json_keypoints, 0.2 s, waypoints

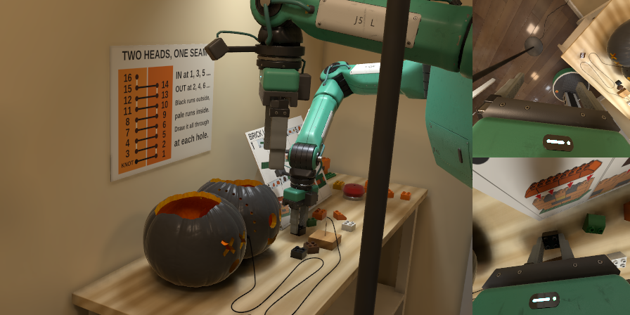R 419 -297 779, 0 0 -100, -67 -75 0, 30. L 566 419 1163, 0 0 -100, 0 -100 0, 110. Base. Camera 636 1219 1345, -2 -97 -24, -100 1 5
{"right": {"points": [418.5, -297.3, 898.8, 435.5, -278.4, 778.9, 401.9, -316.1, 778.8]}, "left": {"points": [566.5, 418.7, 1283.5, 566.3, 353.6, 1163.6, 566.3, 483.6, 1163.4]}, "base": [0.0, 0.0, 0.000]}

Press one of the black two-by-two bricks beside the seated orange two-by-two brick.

{"right": {"points": [418.7, -298.0, 899.1, 432.6, -282.6, 779.1, 405.3, -313.2, 779.0]}, "left": {"points": [566.4, 418.9, 1283.5, 566.2, 353.6, 1163.6, 566.2, 483.6, 1163.4]}, "base": [0.0, 0.1, 0.000]}
